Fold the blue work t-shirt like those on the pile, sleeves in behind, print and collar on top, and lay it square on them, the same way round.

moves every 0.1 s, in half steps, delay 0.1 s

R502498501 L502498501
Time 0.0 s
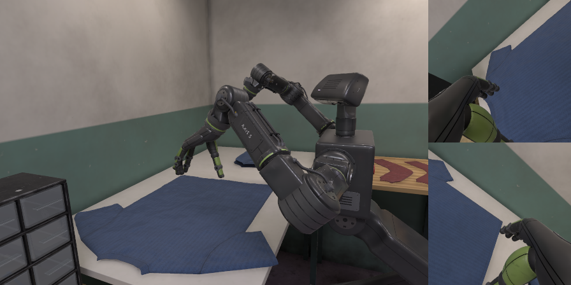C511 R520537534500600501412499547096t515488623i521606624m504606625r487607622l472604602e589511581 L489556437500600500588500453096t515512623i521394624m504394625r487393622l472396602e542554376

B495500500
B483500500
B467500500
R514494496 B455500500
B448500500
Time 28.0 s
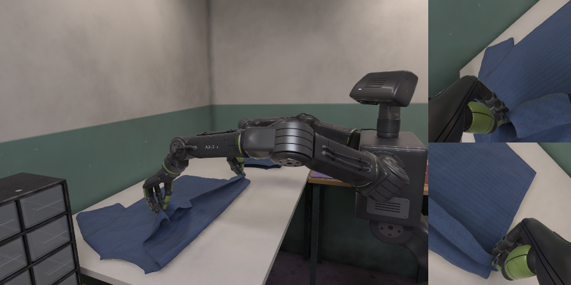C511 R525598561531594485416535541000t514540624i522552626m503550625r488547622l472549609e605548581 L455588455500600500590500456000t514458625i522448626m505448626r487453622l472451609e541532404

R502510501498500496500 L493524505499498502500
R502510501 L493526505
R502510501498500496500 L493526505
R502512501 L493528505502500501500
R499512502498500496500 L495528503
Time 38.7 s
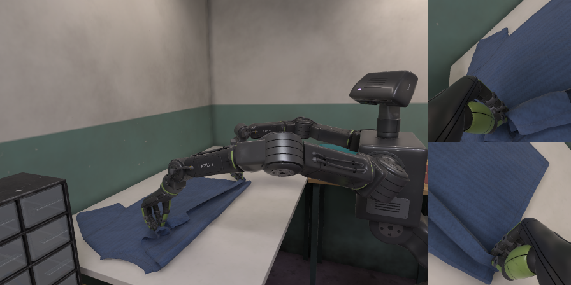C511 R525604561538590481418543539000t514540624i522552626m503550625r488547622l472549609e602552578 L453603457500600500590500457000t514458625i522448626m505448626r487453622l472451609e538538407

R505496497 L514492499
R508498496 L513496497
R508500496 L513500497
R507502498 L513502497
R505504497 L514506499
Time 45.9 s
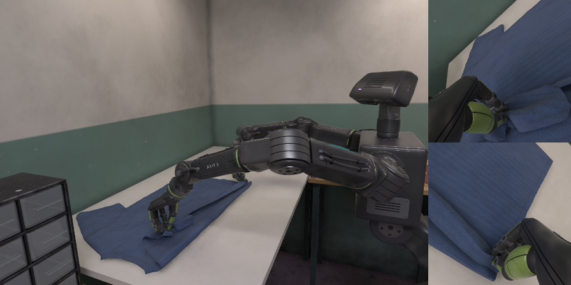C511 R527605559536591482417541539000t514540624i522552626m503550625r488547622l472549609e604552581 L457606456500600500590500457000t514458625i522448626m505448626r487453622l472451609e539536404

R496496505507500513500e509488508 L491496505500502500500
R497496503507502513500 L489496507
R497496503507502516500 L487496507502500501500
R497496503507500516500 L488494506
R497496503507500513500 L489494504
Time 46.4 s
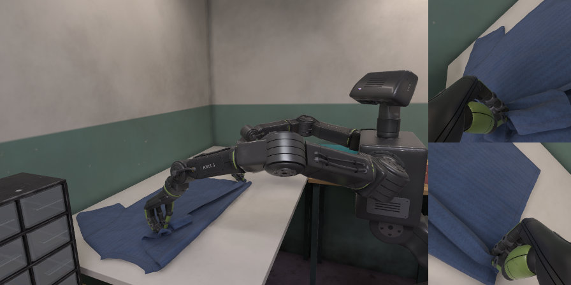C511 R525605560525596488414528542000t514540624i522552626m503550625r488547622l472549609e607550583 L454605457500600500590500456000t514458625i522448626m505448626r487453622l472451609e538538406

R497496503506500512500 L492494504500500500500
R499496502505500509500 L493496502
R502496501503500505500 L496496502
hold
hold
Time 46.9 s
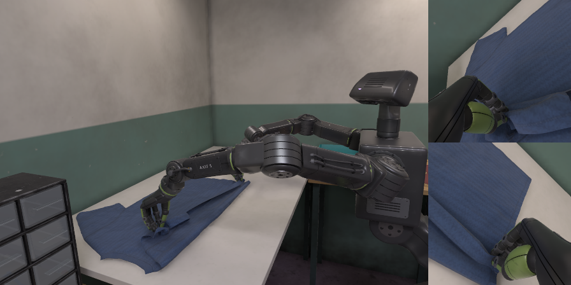C511 R524605560516598493412518543000t514540624i522552626m503550625r488547622l472549609e609549585 L451605458501600500590500456000t514458625i522448626m505448626r487453622l472451609e537540408

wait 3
Rt507541475
R502498501500500503500t506535482i497479490m501493496r499504501l499504501 Lt506463478i497521489m500509494r499496501l499496501
R502498501502500504500t502508496i499502499m501511500r499519502l497516502 Lt503491494i499496500m499491499r499481502l497485502
R504500501503500505500t501479501i499525501m500526501r499535501l498530501 L502496501500500503500t501522500i499473501m499478500r499465501l498472502
R503498500502500507500t501468501i500528500m501530500r500530499l501529499 L502496501502500504500t501534501i500471500m499475500r500470499l500471500
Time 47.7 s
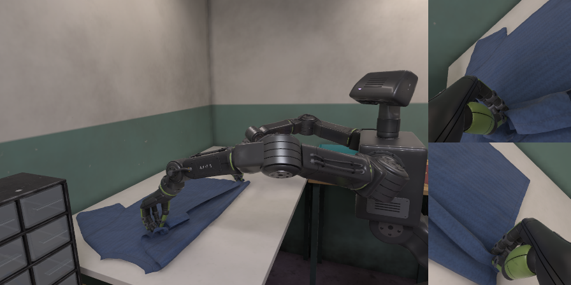C511 R524605561514599494411516543000t514542623i522555626m503556625r486559624l470559611e609549585 L451605458500600500590500456000t514456623i522444627m504443625r486441624l470442611e537540408

R503498500502500507500t501466501i499523499m501522500r501517498l502519498 Lt500537501i499477498m500481500r501483498
R503498500502500507500t500483499i500514498m501512499r501507498l502510498 L503498503500500503500t500519500i500488498m500487500r501493498l502491498
R503498500504500508500t500495500i500506499m500504500l502505499 L502498501500500503500t500505500m500493500l502494498
R503498500504500508500 L502496501502500504500i500498500
R503498500504500511500 Lt500499500
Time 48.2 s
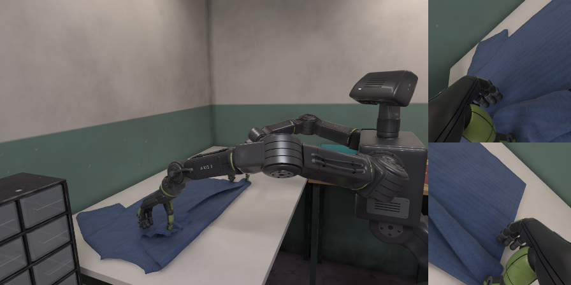C511 R524605561507600497410508544061t515508624i521584625m504584625r487584622l472586609e611549587 L451605458497600501590503456060t515492625i521416625m504416626r487416622l472415610e537539407

R504498501504500511500 L503496500500500503500
R504498501504500508500 L503498503502500504500
R503498500504500508500
R503498500504500508500 L502498501500500503500
R503498500504498508500 L500496500500500503500
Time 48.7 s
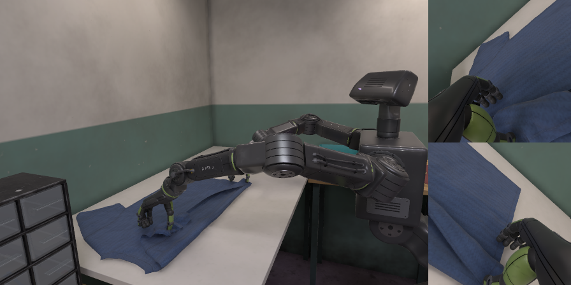C511 R524605561499600500410499544061t515509625i521584625m504584625r487585622l473587609e613549588 L451605458495600503590506456060t515491624i521416625m504416625r487415622l473413609e537539406

R502498501502500507500 L502496501502500504500
R503500500502500507500
R504500501503500505500
R504498501502500504500
R502498501
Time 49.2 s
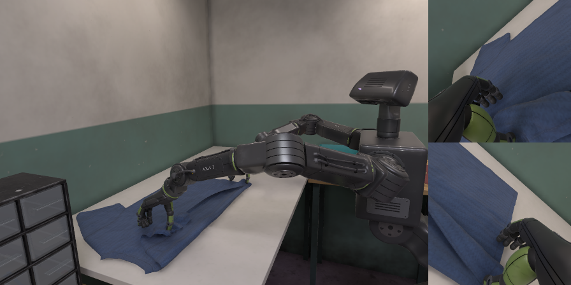C511 R524605561493600503410492544061t515509625i521584625m504584625r487585622l473587609e615549589 L451605458493600504590508456060t515491624i521416625m504416625r487415622l473413609e538538406

R502498501 L503496500500500503500
hold
L502496501500500500500
hold
hold
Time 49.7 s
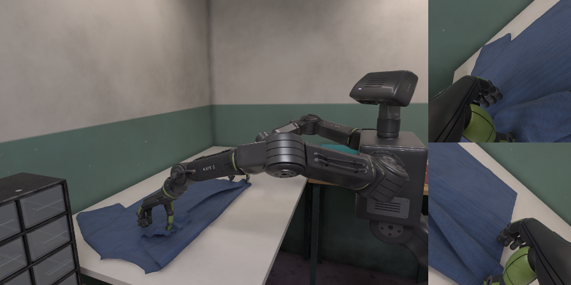C511 R524605561492600503410492544061t515509625i521584625m504584625r487585622l473587609e615549590 L450605458492600504590509456060t515491624i521416625m504416625r487415622l473413609e538538406

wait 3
B501500500
B502500500
L503498500
B502500500
B503500500
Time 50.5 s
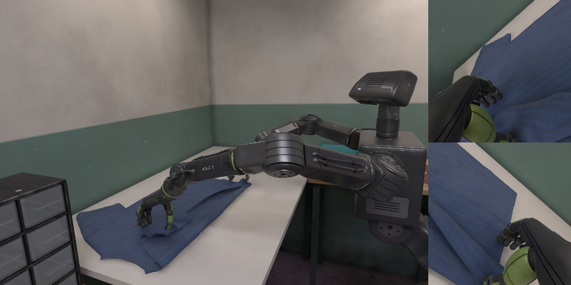C511 R523605561492600503410492544061t515509625i521584625m504584625r487585622l473587609e614549590 L450605459492600504590508456060t515491624i521416625m504416625r487415622l473413609e537538406

B503500500
B503500500
B503500500
B504500500
B504500500
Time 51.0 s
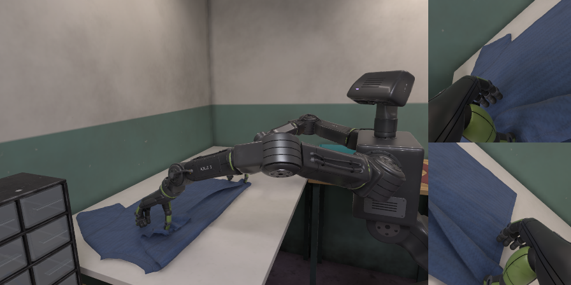C511 R522605562492600503410492544061t515509625i521584625m504584625r487585622l473587609e613549590 L449605459492600504590509456060t515491624i521416625m504416625r487415622l473413609e536538407

B504500500
B504500500
B505500500
B505500500
B505500500
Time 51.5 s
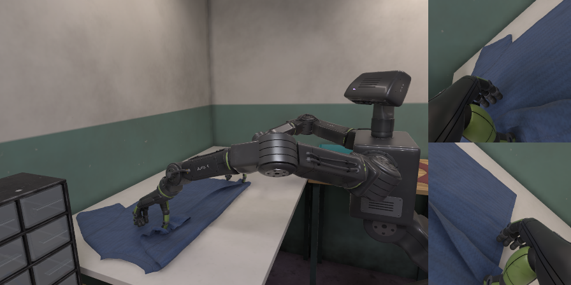C511 R520605563492600503410492544061t515509625i521584625m504584625r487585622l473587609e611549592 L447605460492600504590509456060t515491624i521416625m504416625r487415622l473413609e534538408

B505500500
B505500500
B506500500
B506500500
B505500500
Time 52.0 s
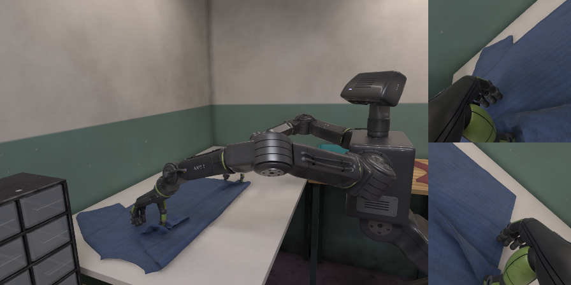C511 R517605564492600503410492544061t515509625i521584625m504584625r487585622l473587609e608549593 L444605462492600504590509456060t515491624i521416625m504416625r487415622l473413609e531538409

B505500500
B506500500
B506500500
B505500500
B505500500
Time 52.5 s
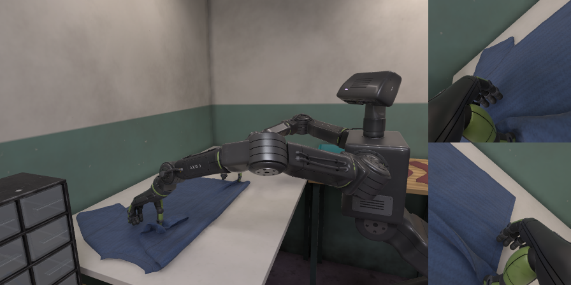C511 R515605566492600503410492544061t515509625i521584625m504584625r487585622l473587609e606549594 L441605463492600504590509457060t515491624i521416625m504416625r487415622l473413609e529538410

B505500500
B505500500
B505500500
B504500500
B504500500
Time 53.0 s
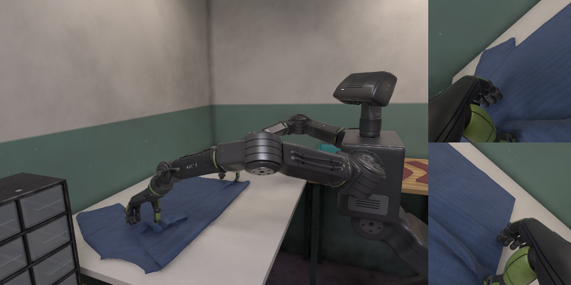C511 R512605567492600503410492544061t515509625i521584625m504584625r487585622l473587609e603549596 L439605464492600504590509456060t515491624i521416625m504416625r487415622l473413609e526538412

B504500500
B504500500
B504500500
B503500500
B503500500
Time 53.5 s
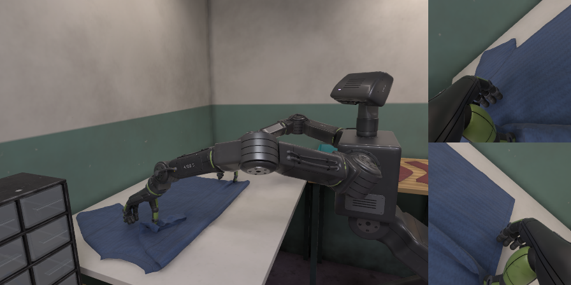C511 R510605568492600503410492544061t515509625i521584625m504584625r487585622l473587609e601549597 L437605465492600504590509456060t515491624i521416625m504416625r487415622l473413609e524538413

hold
B502500500
B502500500
hold
B501500500
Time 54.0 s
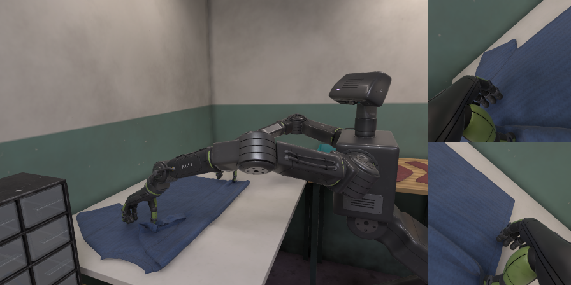C511 R509605568492600503410492544061t515509625i521584625m504584625r487585622l473587609e600549597 L436605466492600504590509456060t515491624i521416625m504416625r487415622l473413609e523538413

hold
hold
B501500500
B504500500
B507500500
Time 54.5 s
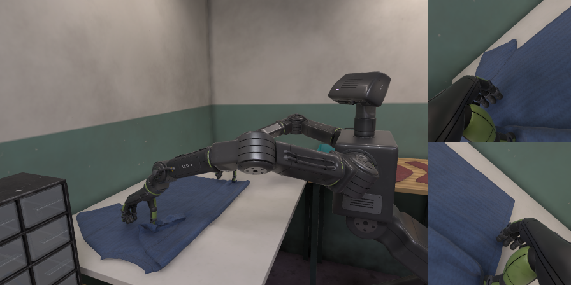C511 R509605569492600503410492544061t515509625i521584625m504584625r487585622l473587609e600549598 L436605466492600504590509456060t515491624i521416625m504416625r487415622l473413609e522538414

B509500500
B511500500
B512500500
B514500500
B515500500
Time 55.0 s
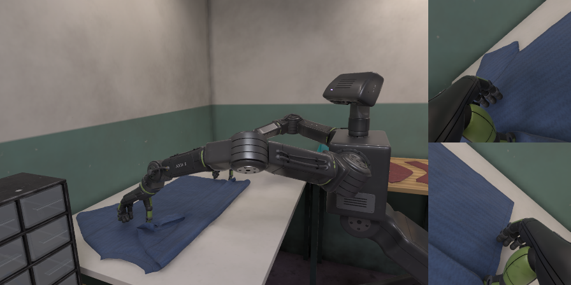C511 R504605571492600503410492544061t515509625i521584625m504584625r487585622l473587609e595549600 L431605469492600504590509456060t515491624i521416625m504416625r487415622l473413609e518538416

B515500500
B514500500
B513500500
B512500500
B510500500
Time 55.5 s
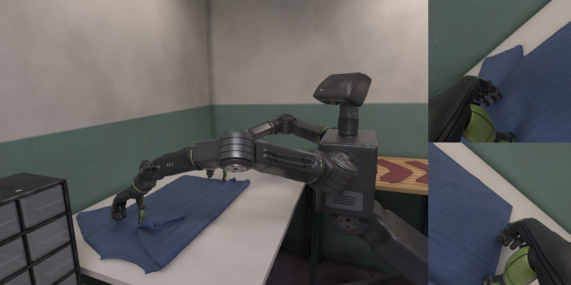C511 R497605575492600503410492544061t515509625i521584625m504584625r487585622l473587609e589549603 L424605472492600504590509456060t515491624i521416625m504416625r487415622l473413609e512538420

B508500500
B505500500
B503500500
hold
hold
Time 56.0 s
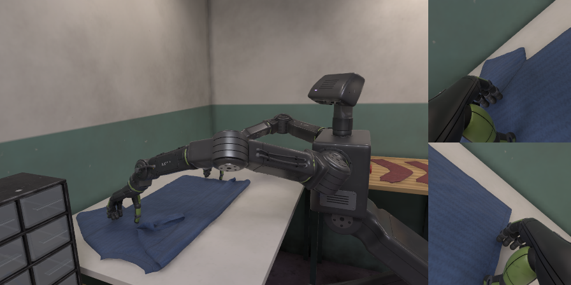C511 R494605577492600503410492544061t515509625i521584625m504584625r487585622l473587609e585549605 L421605474492600504590509456060t515491624i521416625m504416625r487415622l473413609e508538421

hold
R499490502t500508500i500492500m500492500r500492500l500492500 L506482499t500495500i500508500m500505500r500505500l500505500
R497484503t500512500i500488500m500488500r500488500l500488500 L507464498498500499500i500510500
R496478505498498499500t500512500i500488500m500488500r500488500l500489500 L511452496t500495500i500505500m500505500r500505500l500505500
R495474506t500509500i500495500m500495500r500495500l500496500 L514450496500500497500t500496500i500504500m500505500r500505500l500505500
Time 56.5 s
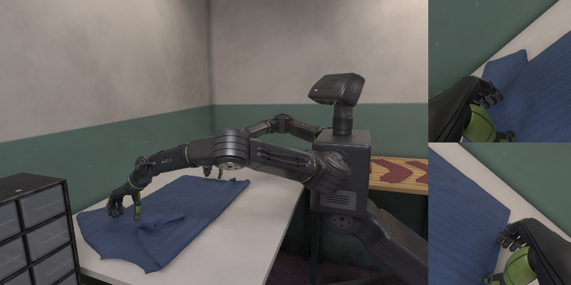C511 R493603577492600503410492544047t515515625i521577625m504578625r487578622l473579609e585549605 L421601474493600503590508456052t515488624i521422625m504419626r487419622l473417609e509537421

R492472507500498500500t500503500i500496500m500496500r500496500l500496500 L515452494498500496500t500496500i500502500m500505500r500505500l500505500
R491474508501498498500i500499500m500499500 L519452492498500496500t500496500l500503500
R490476510500496497500t500508498i500494499m500496499 L523456490i500502500
R488478511t500501500i500499500m500499500 L527458489498498499500t501487498i500507499m500504499
R486482514498498499500t500509498i500495499m500497499 L533460485t500496500i500502500m500502500
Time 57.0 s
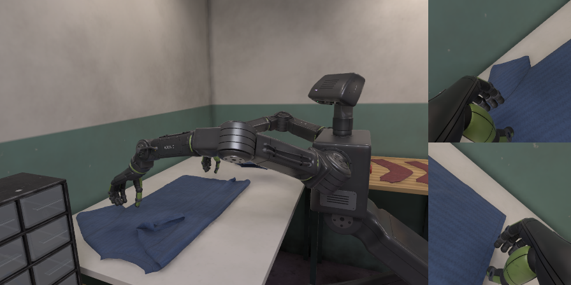C511 R491597579495600502409494541028t516526624i521568625m504569625r487570622l473572609e584546604 L426588471495600502590505456040t515482624i521427625m504425625r487425622l473423609e514530416

R485486516498496499500t499498500i500502500m500501500 L537458483500498497500t499501500i500498500m500499500
R485488516498496499500 L540458479
R482490516501496498500m500501501 L545460477m500499500
R481492518501494498500t500498501 L551462475498498499500
R479492519498494499500 L555462473
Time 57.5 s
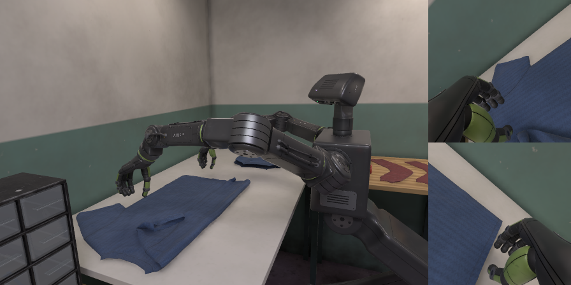C511 R485594583496600502407496538030t515525624i521569625m504570625r487570622l473572609e582546602 L437578465496600502591504458039t515480624i521426625m504425625r487425622l473423609e522526406

R480492522498496499500 L560464471
R478492521500496500500 L562468468500500497500
R477494522500494500500 L565470468498498496500
R477494525 L566474466
R478496524498496499500 L566478466
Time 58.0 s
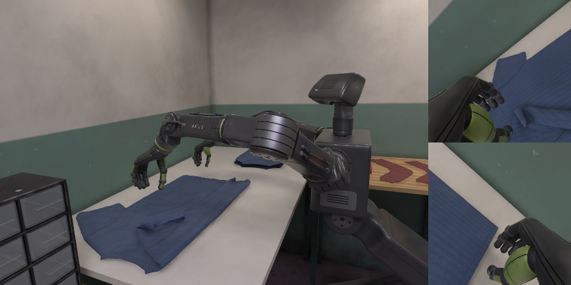C511 R480592588498600501406498533030t515524625i521570625m504569626r487570622l473572609e578548599 L451570457498600501591503459039t515480624i521426625m504426625r487425622l473423609e531526395

R478496524498496499500 L567480465500500497500
R478496524501496498500 L566484466500498497500
R480496522501496498500 L565488468e533538460
R481496520500496500500 L561490469e529542464
R484496520 L558492470e518558468
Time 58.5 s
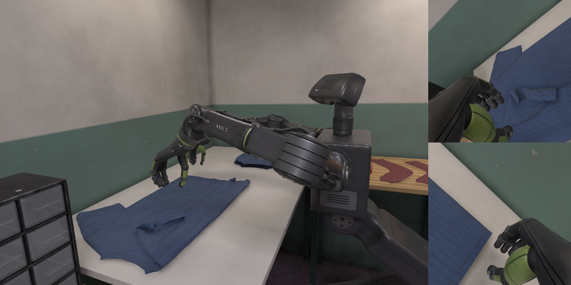C511 R473592594500600500405500530030t515524625i521570625m504569626r487570622l473572609e573550594 L468566447498600501592502461039t515480624i521426625m504426625r487425622l473423609e541535382

R485498519500498500500 L553496473498500496500e507564475
R486498514 L545496477e497564485
R492498509 L527496486
hold
hold
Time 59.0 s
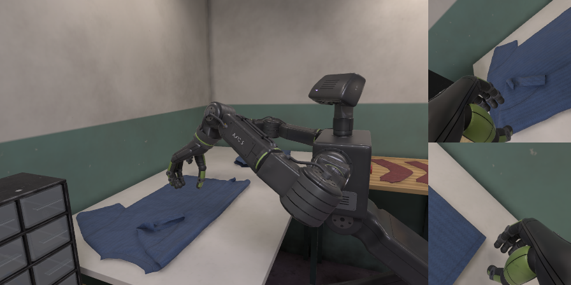C511 R469591598500600500404500528030t515524625i521570625m504569626r487570622l473572609e568552589 L480565440500600501592500461039t515480624i521426625m504426625r487425622l473423609e543551376

hold
hold
L502500501
L500502500
L497504500502502501500e503506497
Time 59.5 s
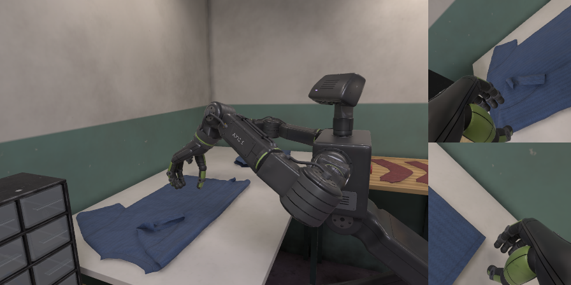C511 R469591598500600500404500528030t515524625i521570625m504569626r487570622l473572609e568552589 L480566440500600500592500461039t515480624i521426625m504426625r487425622l473423609e543551376

L493506502504504501500e500512497
L490510502504506501500e500514497
L486516504506506502500e497514500
L483518505506508502500e500516497
L482520506507510503500e496520499
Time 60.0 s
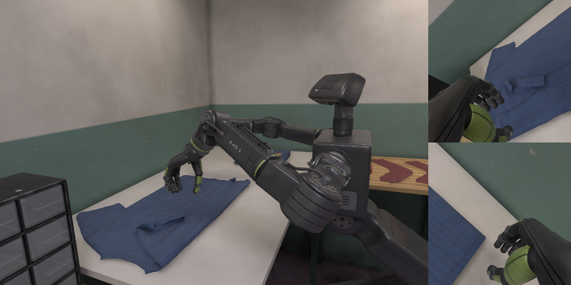C511 R469592598500600500404500528030t515524625i521570625m504569626r487570622l473572609e568552589 L477569441500600504590502457039t515480624i521426625m504426625r487425622l473423609e543553375

L481522510507512503500e494520501
L479524514507512503500e492520501
L476526517507512503500e492520501
L475526521508514506500e487516503
L477526522507514508500e487516503
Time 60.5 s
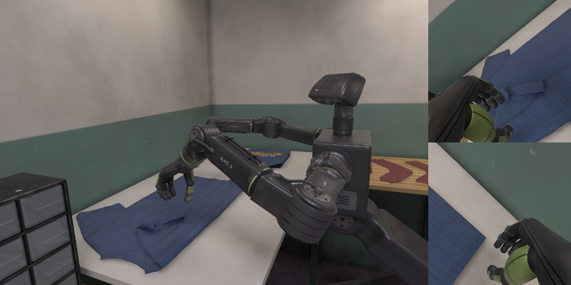C511 R469591598500600500404500528030t515524625i521570625m504569626r487570622l473572609e568552589 L470576444498599512584508447039t515480624i521426625m504426625r487425622l473423609e541559376

L477524525507514508500
L477524528505514509500
L477524528504514511500e485512509
Re497498497 L479522526502514510500e485504509
L480518525502512510500e485504509
